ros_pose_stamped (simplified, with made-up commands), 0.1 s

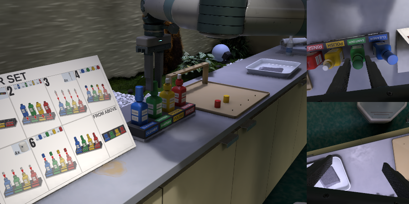R 481 -260 308, 0 0 -100, 14 99 0, 128. L 483 587 150, 0 0 -100, -24 97 0, 37. Base. Camera -354 1265 458, 74 -59 -32, -63 -78 1
right_pose: {position: {x: 0.4815, y: -0.2603, z: 0.3083}, orientation: {x: -0.068, y: -0.998, z: 0.001, w: 0.002}}
right_gripper: {position: 0.1280}
left_pose: {position: {x: 0.4833, y: 0.5870, z: 0.1500}, orientation: {x: 0.122, y: -0.993, z: 0.000, w: 0.000}}
left_gripper: {position: 0.0373}
base: {forward: 0.0000, left: 0.0000, turn_left: 0.000}

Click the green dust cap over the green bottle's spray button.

right_pose: {position: {x: 0.4810, y: -0.2597, z: 0.3093}, orientation: {x: -0.068, y: -0.998, z: 0.000, w: 0.002}}
left_pose: {position: {x: 0.4835, y: 0.5874, z: 0.1522}, orientation: {x: 0.122, y: -0.993, z: 0.002, w: -0.003}}
base: {forward: -0.0001, left: 0.0002, turn_left: 0.000}
